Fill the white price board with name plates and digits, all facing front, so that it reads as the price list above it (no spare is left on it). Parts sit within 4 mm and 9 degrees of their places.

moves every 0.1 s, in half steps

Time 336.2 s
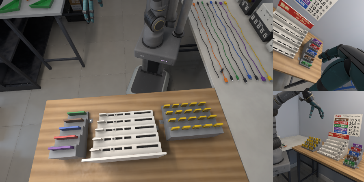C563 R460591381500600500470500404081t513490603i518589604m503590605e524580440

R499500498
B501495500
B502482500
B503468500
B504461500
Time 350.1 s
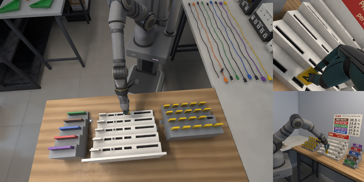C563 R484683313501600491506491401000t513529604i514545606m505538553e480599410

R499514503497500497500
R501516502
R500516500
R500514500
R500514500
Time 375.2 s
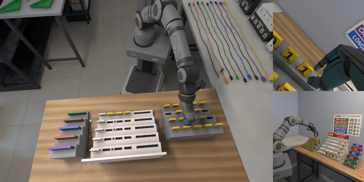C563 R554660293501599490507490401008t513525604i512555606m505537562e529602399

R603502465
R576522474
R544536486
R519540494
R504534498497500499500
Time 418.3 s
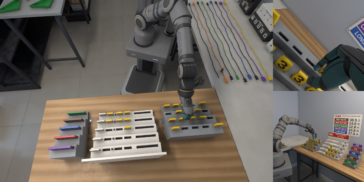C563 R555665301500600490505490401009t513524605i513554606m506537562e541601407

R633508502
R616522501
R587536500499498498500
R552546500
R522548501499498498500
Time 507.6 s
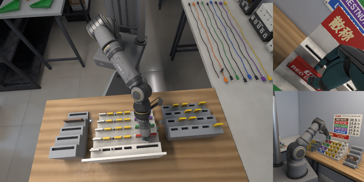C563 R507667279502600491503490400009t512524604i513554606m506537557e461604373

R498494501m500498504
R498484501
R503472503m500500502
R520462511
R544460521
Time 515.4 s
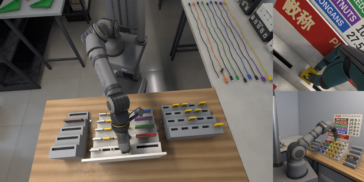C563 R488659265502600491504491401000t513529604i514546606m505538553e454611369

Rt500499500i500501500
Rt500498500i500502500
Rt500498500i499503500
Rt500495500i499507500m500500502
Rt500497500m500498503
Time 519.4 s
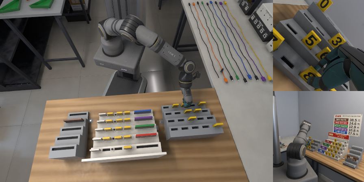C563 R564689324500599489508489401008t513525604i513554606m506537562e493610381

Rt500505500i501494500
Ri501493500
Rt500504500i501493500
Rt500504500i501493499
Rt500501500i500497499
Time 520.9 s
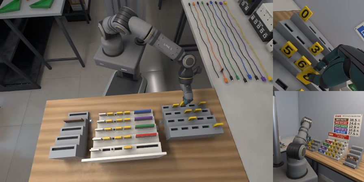C563 R557672320501599489508489401000t513529604i515545606m506537555e487603383

R395428427i500492497m500500498
R387440424
R384446421
R382450422e432480499
R381450420
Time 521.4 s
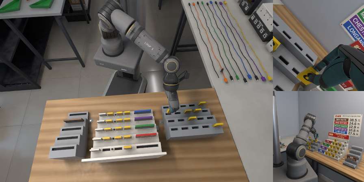C563 R535661305501599490507490401000t513529604i514545606m506537553e473596384

R381452420
R381450420
R383450419
R381452420500502500500
R382452422
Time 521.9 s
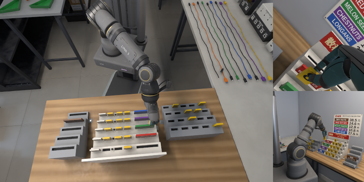C563 R512651289501599490506490401000t513529604i514545606m506537553e462596382

R382450422
R382450422
R381454420
R381464420
R385482423
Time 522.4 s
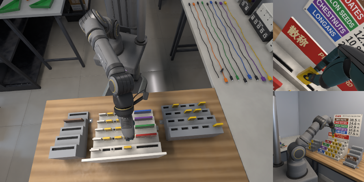C563 R489642273501599490506490401000t513529604i514545606m506537553e454601376

R403512437500500500500
R425540452
R453556472
R476558484500502500500e484524487
R490544496
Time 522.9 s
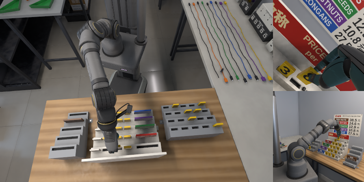C563 R478650265501600490506490401000t513529604i514545606m506537553e450609371

R497530499
R498514501
hold
hold
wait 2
R498502501
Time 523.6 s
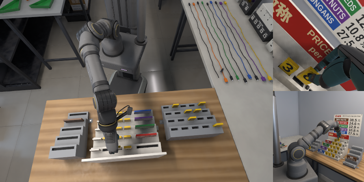C563 R477653265501600490505490401000t513529604i514545606m506537553e449610370

R498506501502502499500
R497510499502504499500
R499512498
R500514500
R500514500t502509497m500501499
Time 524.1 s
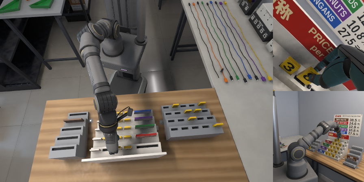C563 R477655264501600491504491400000t513529604i514545606m506537553e450611370

R498514501
R498514501
R498514501
R498514501
R498512501
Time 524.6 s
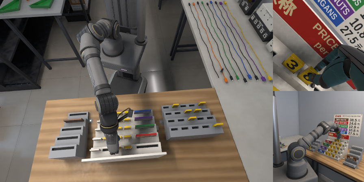C563 R477658264501600491503491400000t513530604i514546606m506538552e450611369

hold
hold
hold
Rt501506498i501494498
Rt500502500i500498500
Rt500499500i500501500
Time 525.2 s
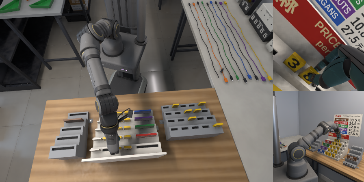C563 R477659264501600491504491400001t513529604i513547606m506538552e449611369

Rt500499500i500501500
Rt500498499i500502499
Rt500498500i499506501
Rt500495500i498512500m500499502
Rt500494500i498514499m500499506
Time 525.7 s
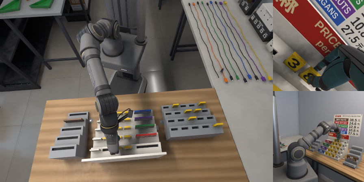C563 R477660264501600491504491400007t513525604i513552607m506537554e449611369

Rt500497500i499509499m500499506
R498498501t500501500i500501499m500500503
R498494501m500500502
R498484501i501497499m500500502
R503468503i500498500
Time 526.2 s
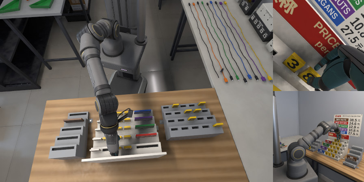C563 R477658265501600491503491400009t513524604i513555605m506537559e449611370

R518454512i500499500m500500502
R539448525
R569462545m500500502
R595482560
R612504570500498500500
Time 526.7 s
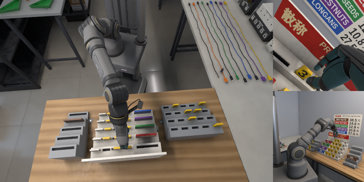C563 R489651271501600491504491400009t513524604i513555605m506537562e453605373

R618516574
R620524573500498500500
R621526570e545480518
R622528567
R622528567500498500500
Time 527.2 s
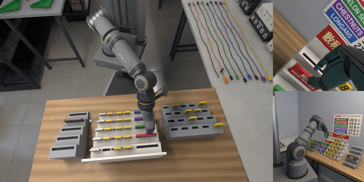C563 R513656285501600491504491401009t513524604i513555605m506537562e462599378

R623530565
R623528565498498501500
R624530562
R625528560
R625528558499498498500
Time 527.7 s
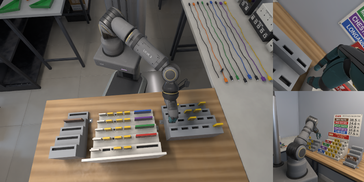C563 R538662298500599490505490401009t513524604i513555605m506537562e474601379

R626528557
R626528555
R627530552
R626534551498498501500
R622538546
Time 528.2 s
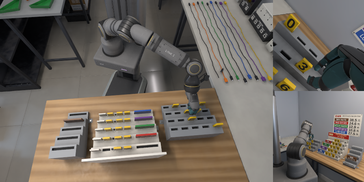C563 R564669308500599490506490401009t513524604i513555605m506537562e490610379

R603546539
R581554531
R547558519
R521554508
R505542502499498498500
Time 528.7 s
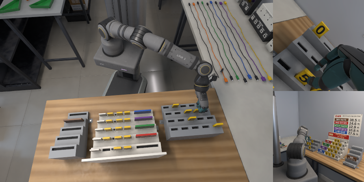C563 R577679313500599489507489401009t513524604i513555605m506537562e503624382

R500526500
R497512499
hold
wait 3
Ri500499500
Rt500505500i501495500
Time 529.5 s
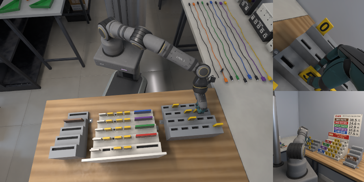C563 R577682313501599489508489401009t513524604i513554605m506537562e503625381

hold
Ri501494500
Rt500504500i500495500
Rt500504500i500495500
Rt500503500i500495500
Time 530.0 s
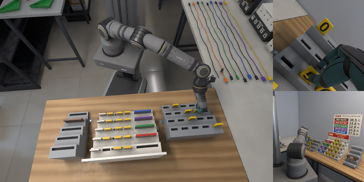C563 R577682313501599489508489401000t513530605i513548606m506537562e503625381

Rt500503499i501495498
Rt501507497i502491496m500500498
R498492501t501508497m500500497
R497476499t500510497i501491497
R496450500t500510497m500500497e493488499
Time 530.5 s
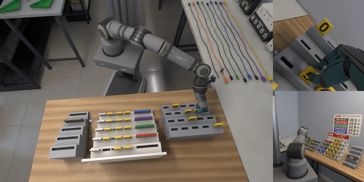C563 R577681313501599489508489401000t513530604i514546605m506537559e503624381

R492426497
R474408489m500500497
R447396477
R414404463
R389424454t502509498m500500498
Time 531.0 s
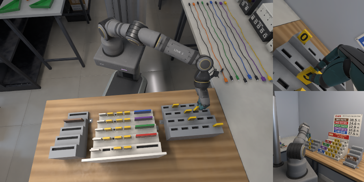C563 R571664310501599489508489401000t512530604i513546606m506537556e497616381

R372446446
R365460442
R362468441503502501500t501509497m500501498
R362472441e413460496
R362474441
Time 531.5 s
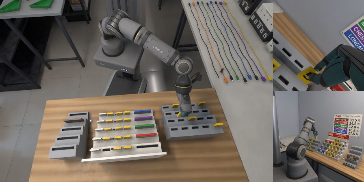C563 R545655299501599489507489401000t513530605i513546606m506538553e479603379

R362474441
R362474441
R360474442
R359472440500502500500
R359474440
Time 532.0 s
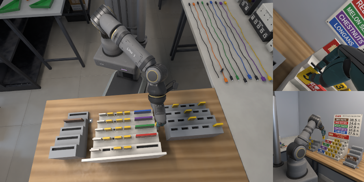C563 R518651287501600490507490401000t513530605i513546606m506538553e464598379

R361472440
R362472441
R361472440
R359474440e445528478
R362478441e447536473
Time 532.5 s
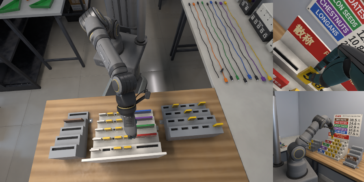C563 R491645275501600490506490401000t513530605i513546606m506538553e453600377

R362484441
R373500447502502499500
R392522455
R421540468
R452550479
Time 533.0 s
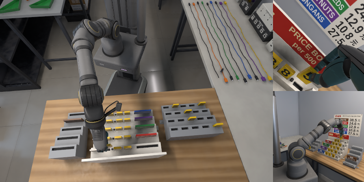C563 R467646265501600491506491401000t513530605i513546606m506538553e446609371

R475546491
R490536498
R496520500
hold
hold
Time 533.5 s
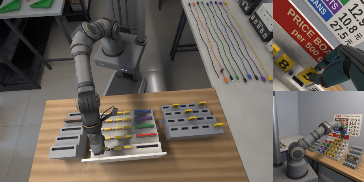C563 R464653264501600491505491401000t513530605i513546606m506538553e444611371

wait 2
R500502500
R500506500502504499500
R500510500
R498512501504504498500
R498514501502502499500
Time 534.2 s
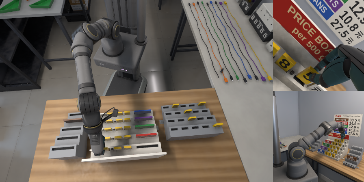C563 R464655264501600492504492400000t513530605i513546606m506538553e444611370

R498516501
R500516500
R498514501
R498514501
R498514501
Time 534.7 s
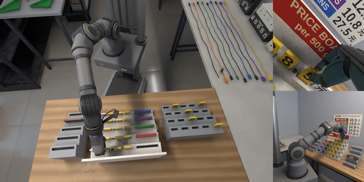C563 R464658264501600492503492400000t513530605i513546606m506538553e444612370

R498512501
hold
hold
hold
Rt501506498i501494498
